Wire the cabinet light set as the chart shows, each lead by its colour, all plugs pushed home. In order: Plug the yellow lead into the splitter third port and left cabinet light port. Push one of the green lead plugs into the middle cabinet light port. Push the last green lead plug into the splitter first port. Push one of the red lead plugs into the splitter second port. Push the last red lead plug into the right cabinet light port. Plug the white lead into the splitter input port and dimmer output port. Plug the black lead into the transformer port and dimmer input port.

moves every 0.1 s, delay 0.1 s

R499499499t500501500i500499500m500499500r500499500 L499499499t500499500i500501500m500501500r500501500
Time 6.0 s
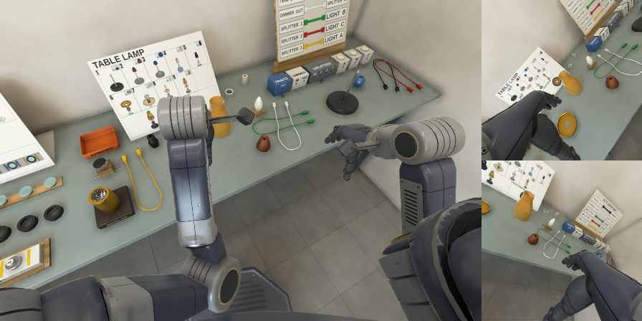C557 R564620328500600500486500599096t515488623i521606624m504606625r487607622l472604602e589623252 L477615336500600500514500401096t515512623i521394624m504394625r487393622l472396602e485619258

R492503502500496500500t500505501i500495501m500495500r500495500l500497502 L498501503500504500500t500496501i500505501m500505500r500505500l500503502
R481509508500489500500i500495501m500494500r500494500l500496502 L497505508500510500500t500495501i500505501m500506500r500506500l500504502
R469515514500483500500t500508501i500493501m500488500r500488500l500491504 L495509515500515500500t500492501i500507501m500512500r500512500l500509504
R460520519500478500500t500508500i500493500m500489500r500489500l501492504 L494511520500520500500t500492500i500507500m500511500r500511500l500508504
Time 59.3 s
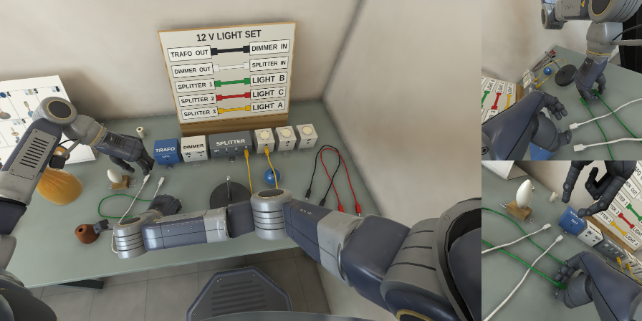C557 R441671306500600500505500600010t515533625i524558625m506559625r490540566l479539559e518615288 L422642332500600499400500503027t515475624i523432626m506432625r490460566l479461560e388599262

Rt500500499i500495500
Rt500505499i500499500m500497499
Rt501512497i499498498m500494498r500500498l500500499
Rt502518495i499496497m499491497r500500497l500500497
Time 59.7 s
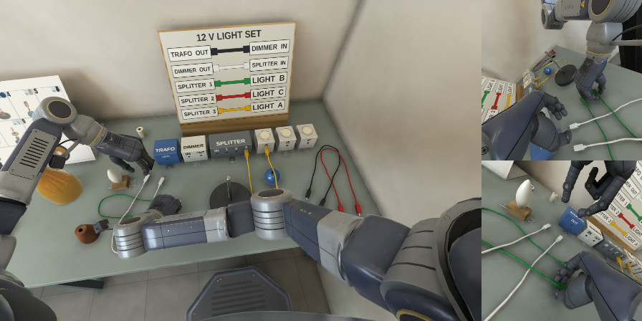C557 R441671306500600500505500600009t515533625i524555626m507558625r490540566l479539559e518615288 L422642332500600499400500503027t515475624i523432626m506432625r490460566l479461560e388599262

Rt502518494i498493497
R501499499m499491496r500500497 L499499499500499500500
R501491499r500500497l501501498 L490495498500493500500
R501482500l501501498 L480491496500486500500
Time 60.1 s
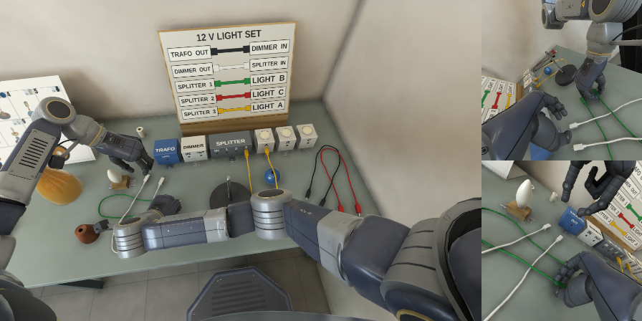C557 R441670306500600500505500600006t516535624i523556625m506557625r490540562l479540556e518615288 L421642332500600499400500501027t515474624i523432626m506432625r490460566l479461560e388599262

R500471501501498500500r500500497l501501498 L470487494500480500500
R498462503502494500500l500500498 L464485494500475500500
R494454508504489500500r500501497l500500498e499487516 L461483494500473500500e491498473
R491450512505484500500e500483520 L461483494500473500500e492497475
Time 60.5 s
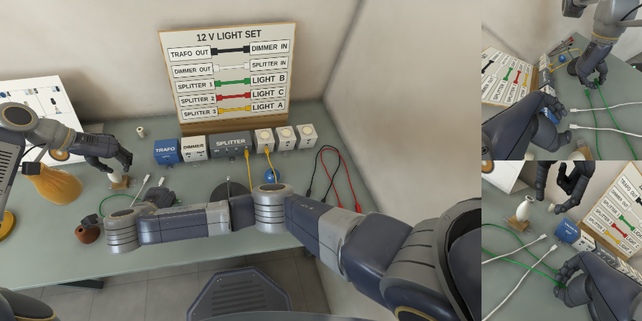C557 R440656307500600502498498600006t516535624i523556625m506557625r490540559l479540554e518613291 L407636330501600499405500468027t515474624i523432626m506432625r490460566l479461560e385600253

R490449513506481500500r500501498l500501498e502482520 L461483494500473500500e494497477
R490450513506481501500e503482520 L463484494500474500500e495497479
R491449513506482502500e504482519 L469486495500478501500
R492448512507482503500r500501499e505481519 L477489496500484501500
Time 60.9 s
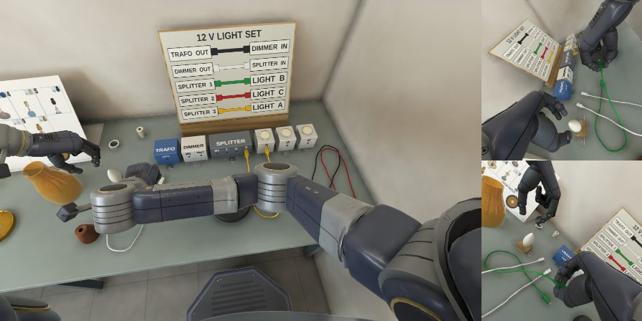C557 R435634314497599511471489595006t516535624i523556625m506557625r490541557l478541552e519606300 L390629328501600499426501433027t515475624i523432626m506432625r490460566l479461560e382598242

R493448511508483504500 L489494497500491500500
R494448510508484504500 L498498498
R495447508508485505500r499501499
R496447506509486507500e508481515
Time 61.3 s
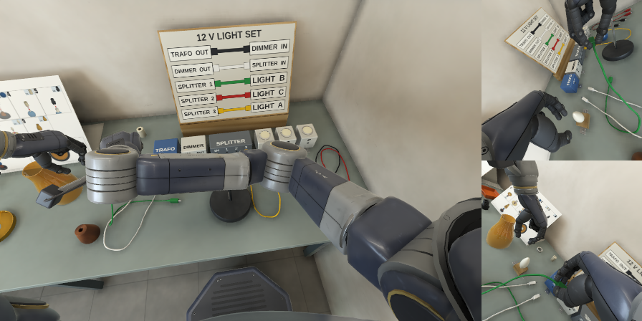C557 R431608320486597522447474581006t516535624i523556625m506557625r490542556l478541551e522596309 L385628327501600499434500425027t515475624i523432626m506432625r490460566l479461560e382598239

R498447504510487508500e509482514
R500447503510488508500e509484512
R500447502510489509500e509485511
R500447502510489511500e510486510
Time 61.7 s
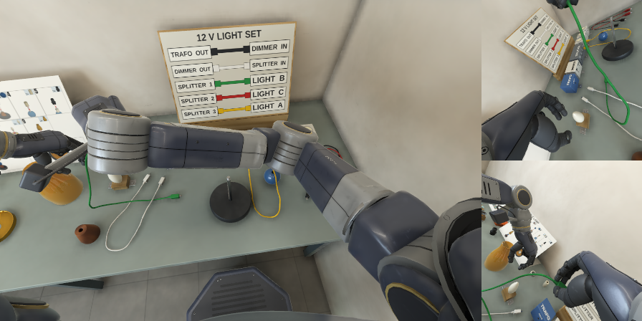C557 R429587322472591531438458566006t516535624i523556625m506557625r490542556l478541551e525590313 L385628327501600499434500425027t515475624i523432626m506432625r490460566l479461560e382598239

R501448502510489511500e511488509
R501447503509489511500e510488508
R500447502509489512500e511487508
R501447503508489512500
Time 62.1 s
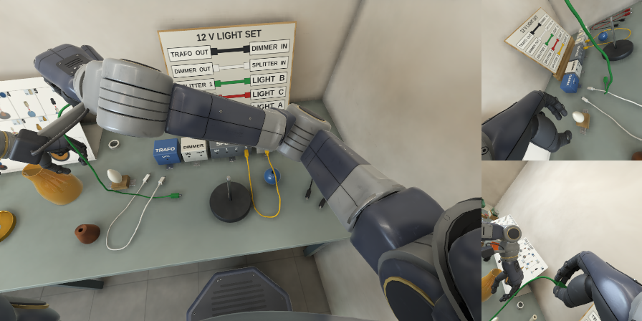C557 R428563323452579537437439548006t516535624i523556625m506557625r490542556l478541551e529584317 L385628327501600499434500425027t515475624i523432626m506432625r490460566l479461560e382598239

R501447503508489512500
R501448503507489513500
R504449506506489513500
R510452510506489512500e516490506
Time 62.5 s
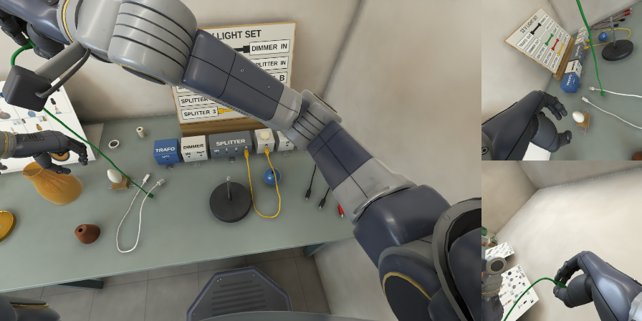C557 R427540325432564536443424530006t516535624i523556625m506557625r490542556l478541551e533579320 L385628327501600499434500425027t515475624i523432626m506432625r490460566l479461560e382598239

R523466519504492509500e529495507
R535483527502496506500e535503504
R534494526e533505502
R526499518e523505500
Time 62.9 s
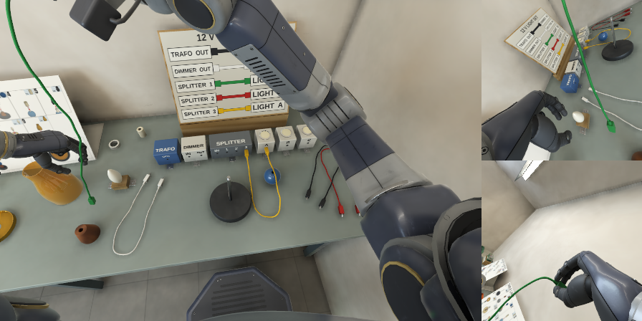C557 R437527335422554532450416520006t516535624i523556625m506557625r490542556l478541551e544576322 L385628327501600499434500425027t515475624i523432626m506432625r490460566l479461560e382598239

R514501508e513502500
R504500501e505501500
L500499499
R501500499
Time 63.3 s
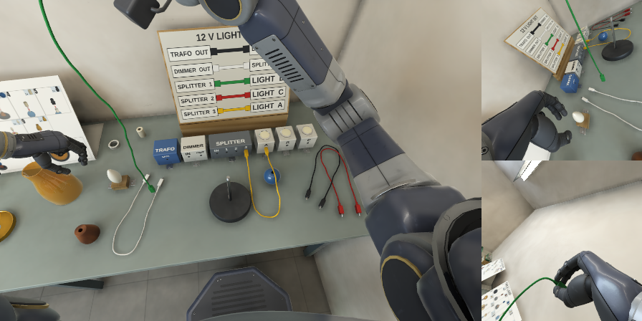C557 R442527338422554531450416520006t516535624i523556625m506557625r490542556l478542551e550577323 L385628327501600499434500425027t515475624i523432626m506432625r490460566l479461560e382598239

hold
hold
hold
hold
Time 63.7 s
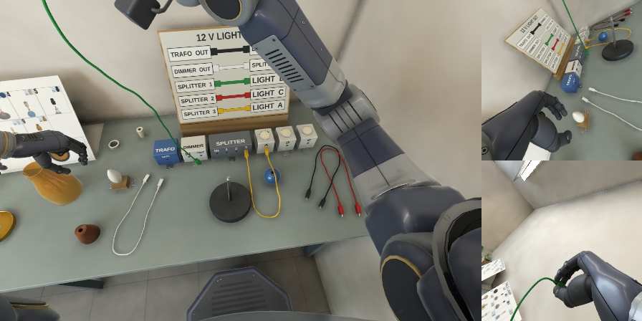C557 R442527338422554532450416520006t516535624i523556625m506557625r490542556l478542551e550577322 L385628327501600499434500425027t515475624i523432626m506432625r490460566l479461560e381598239

R501499498
hold
hold
R502499498
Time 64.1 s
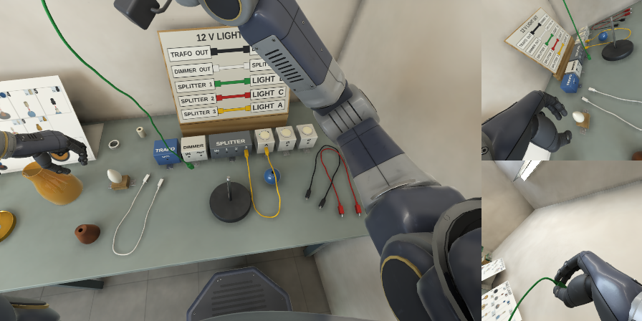C557 R442527338422554532450416520006t516535624i523556625m506557625r490542556l478541551e550577323 L385628327501600499434500425027t515475624i523432626m506432625r490460566l479461560e382598239

hold
hold
hold
hold
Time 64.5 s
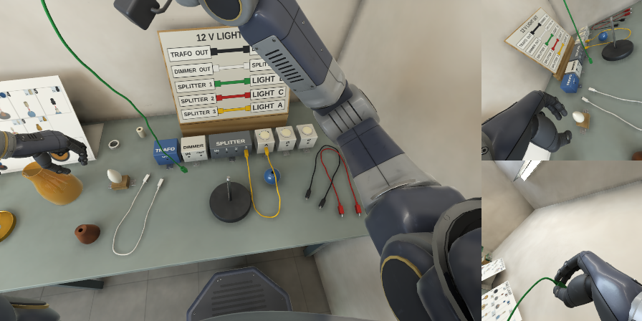C557 R442527338422554532450416520006t516535624i523556625m506557625r490542556l478542551e550577323 L385628327501600499434500425027t515475624i523432626m506432625r490460566l479461560e382598239

hold
hold
hold
hold
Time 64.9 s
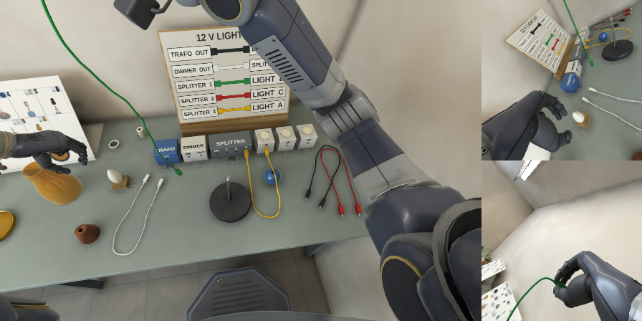C557 R442527338422554532450416520006t516535624i523556625m506557625r490542556l478541551e550577323 L385628327501600499434500425027t515475624i523432626m506432625r490460566l479461560e382598239

hold
hold
hold
hold
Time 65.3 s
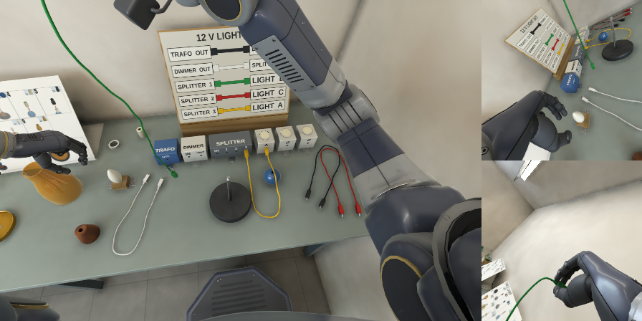C557 R442527338422554532450416520006t516535624i523556625m506557625r490542556l478541551e550577323 L385628327501600499434500425027t515475624i523432626m506432625r490460566l479461560e382598239

hold
hold
hold
hold
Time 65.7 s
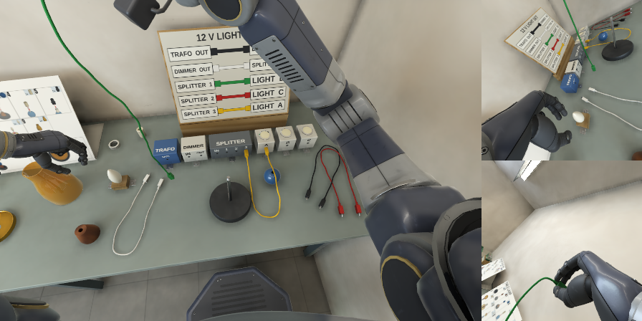C557 R442527338422554532450416520006t516535624i523556625m506557625r490542556l478541551e550577323 L385628327501600499434500425027t515475624i523432626m506432625r490460566l479461560e382598239

hold
hold
hold
hold
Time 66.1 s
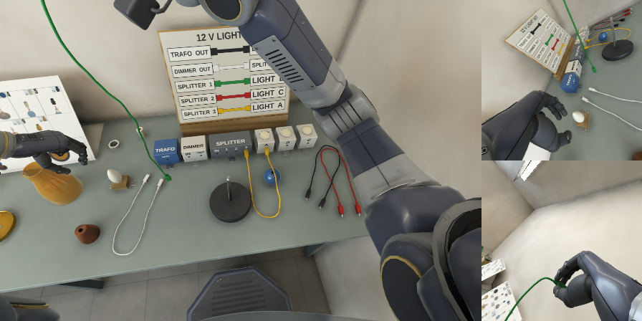C557 R442527338422554532450416520006t516535624i523556625m506557625r490542556l478542551e550577323 L385628327501600499434500425027t515475624i523432626m506432625r490460566l479461560e382598239

hold
hold
hold
hold
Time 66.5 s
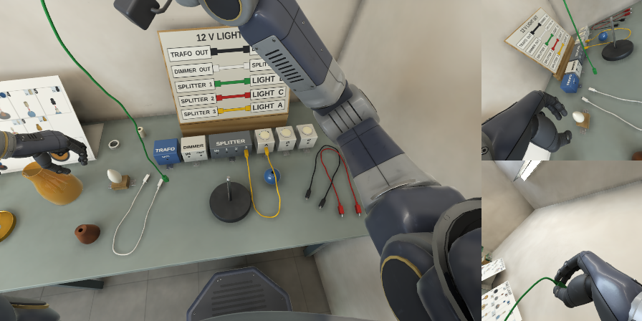C557 R442527338422554532450416520006t516535624i523556625m506557625r490542556l478541551e550577323 L385628327501600499434500425027t515475624i523432626m506432625r490460566l479461560e382598239

hold
hold
hold
hold
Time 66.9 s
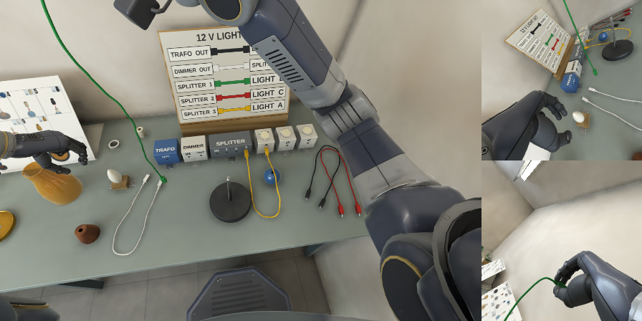C557 R442527338422554532450416520006t516535624i523556625m506557625r490542556l478542551e550577323 L385628327501600499434500425027t515475624i523432626m506432625r490460566l479461560e382598239

hold
hold
hold
hold
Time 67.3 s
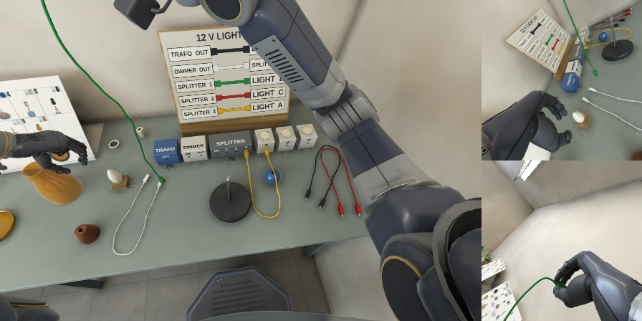C557 R442527338422554532450416520006t516535624i523556625m506557625r490542556l478541551e550577323 L385628327501600499434500425027t515475624i523432626m506432625r490460566l479461560e382598239

hold
hold
hold
hold
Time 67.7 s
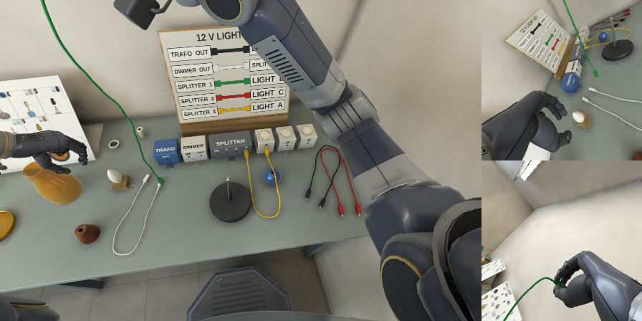C557 R442527338422554532450416520006t516535624i523556625m506557625r490542556l478541551e550577323 L385628327501600499434500425027t515475624i523432626m506432625r490460566l479461560e382598239

hold
hold
hold
hold
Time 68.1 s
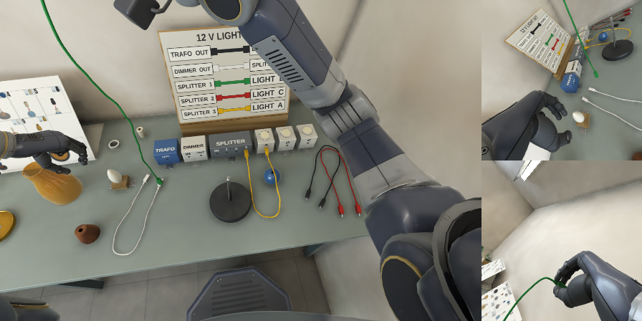C557 R442527338422554532450416520006t516535624i523556625m506557625r490542556l478541551e550577323 L385628327501600499434500425027t515475624i523432626m506432625r490460566l479461560e382598239

hold
hold
hold
hold
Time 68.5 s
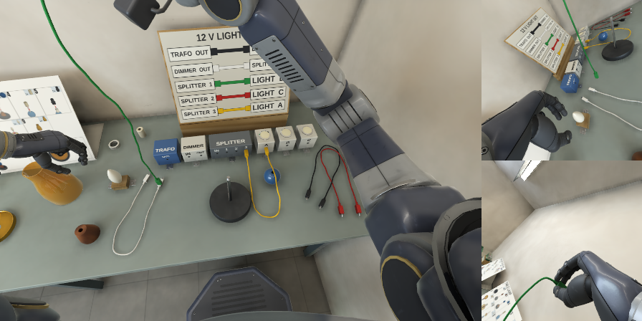C557 R442527338422554532450416520006t516535624i523556625m506557625r490542556l478542551e550577323 L385628327501600499434500425027t515475624i523432626m506432625r490460566l479461560e382598239

hold
hold
hold
hold
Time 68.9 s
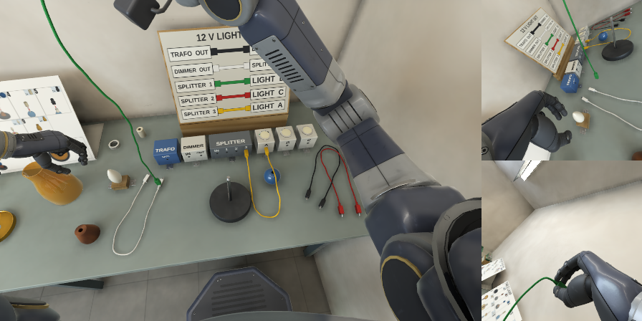C557 R442527338422554532450416520006t516535624i523556625m506557625r490542556l478542551e550577323 L385628327501600499434500425027t515475624i523432626m506432625r490460566l479461560e382598239

hold
hold
hold
hold
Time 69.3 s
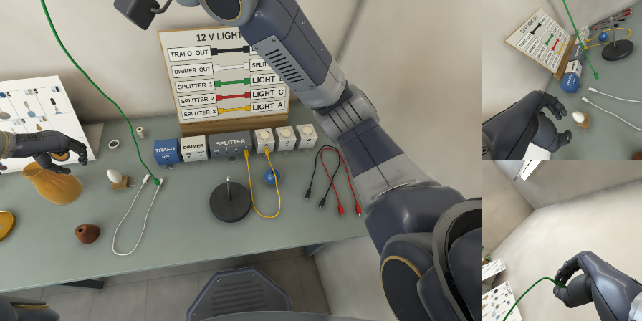C557 R442527338422554532450416520006t516535624i523556625m506557625r490542556l478541551e550577323 L385628327501600499434500425027t515475624i523432626m506432625r490460566l479461560e382598239

hold
hold
hold
R505513499
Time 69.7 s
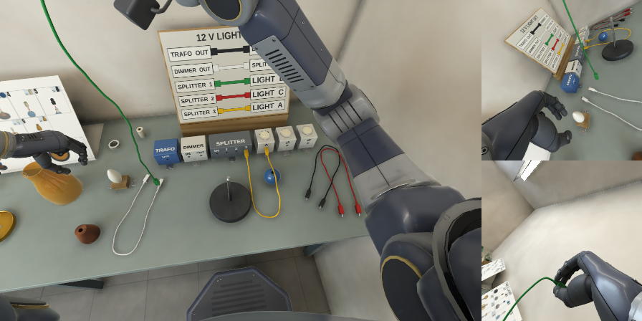C557 R442527338422554532450416520006t516535624i523556625m506557625r490542556l478541551e550577323 L385628327501600499434500425027t515475624i523432626m506432625r490460566l479461560e382598239

R509527499
R516535500500501499500
R522538501499502498500
R529532502498504496500
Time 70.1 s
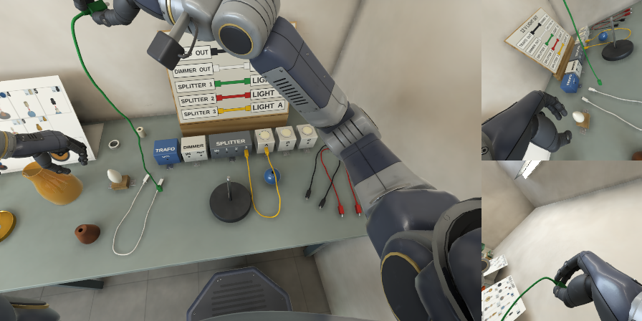C557 R448542339423555533449417522006t516535624i523556625m506557625r490542556l478542551e557590318 L385628327501600499434500425027t515475624i523432626m506432625r490460566l479461560e382598239

R533525503498506494500e526512490
R535522504497507493500e527507491
R535523504495508491500
R533528503493509489500
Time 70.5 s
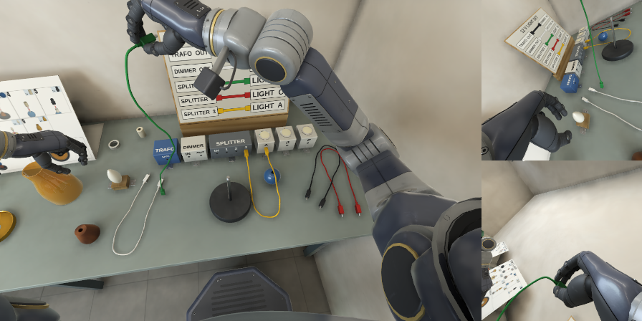C557 R463553341433565537443424531006t516535624i523556625m506557625r490542556l478542551e568595313 L385628327501600499434500425027t515475624i523432626m506432625r490460566l479461560e381598239

R531534502492511487500
R529538502490512485500
R527541501488513484500e511496498
R526543501487514484500e508496499
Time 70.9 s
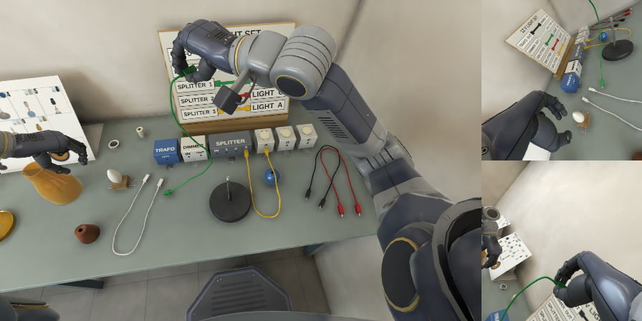C557 R476571342456582536437443552006t516535624i523556625m506557625r490542556l478542551e575596310 L385628327501600499434500425027t515475624i523432626m506432625r490460566l479461560e381598239

R526543501486514484500e505496500
R526543501485513485500e504499499
R527543502484513486500e503500498
R527544503483514487500e503502498
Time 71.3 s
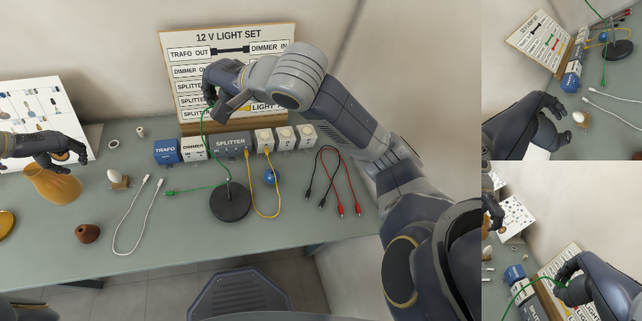C557 R489591342482596522440472575006t516535624i523556625m506557625r490542556l478541551e577596309 L385628327501600499434500425027t515475624i523432626m506432625r490460566l479461560e381598239

R526542503484513488500e502504497
R521535502486511490500e501504497
R516525501490508493500
R509513500495504497500
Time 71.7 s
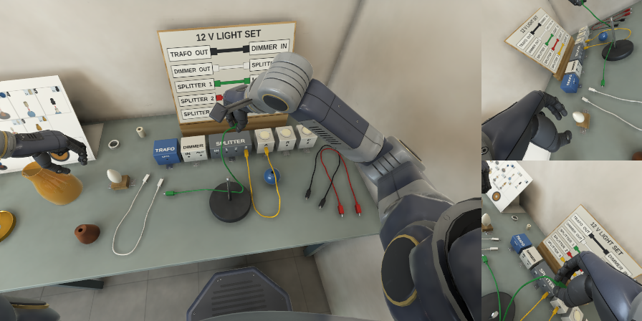C557 R498607343499600502452497588006t516535624i523556625m506557625r490542556l478542551e578598308 L385628327501600499434500425027t515475624i523432626m506432625r490460566l479461560e381598239

R504504499498501499500
hold
hold
hold
hold
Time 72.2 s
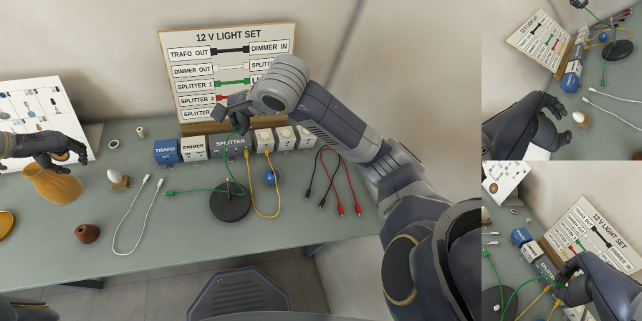C557 R499608343500600500453499588006t516535624i523556625m506557625r490542556l478542551e578598307 L385628327501600499434500425027t515475624i523432626m506432625r490460566l479461560e381598239

hold
R501500500
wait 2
R501499499
hold
L503500499
L513503499500496501500
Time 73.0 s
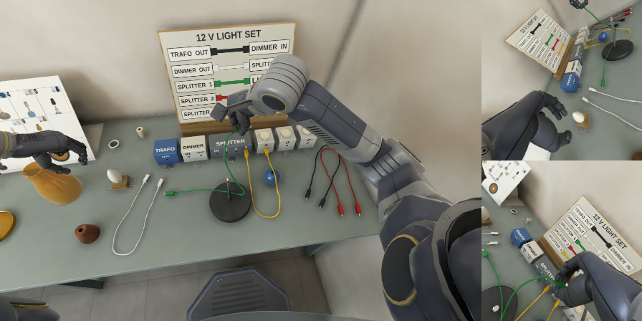C557 R499608343500600501453499588006t516535624i523556625m506557625r490542556l478541551e578598307 L385628327501600499434500425027t515475624i523432626m506432625r490460566l479461560e381598239

L525507498500491501500
L537512497500487500500
L545514498501485500500
L547515498501484500500e519523489
